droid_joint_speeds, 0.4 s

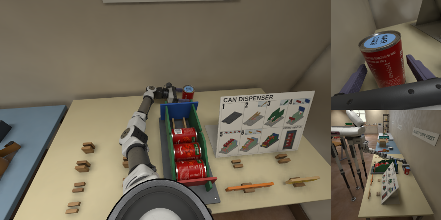R joints -23 58 62 45 52 72 92, 894 -196 58, 2 -98 -20, -100 -2 0, 88. Torso joints 661. Base. Head -5 48. Camera 248 -7 651, 67 -6 -74, -9 -100 0

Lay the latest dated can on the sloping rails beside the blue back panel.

[0.00, -0.01, 0.00, 0.02, 0.00, -0.01, -0.01, 0.20, 0.000, 0.000, 0.000, 0.000, 0.00, 0.00]
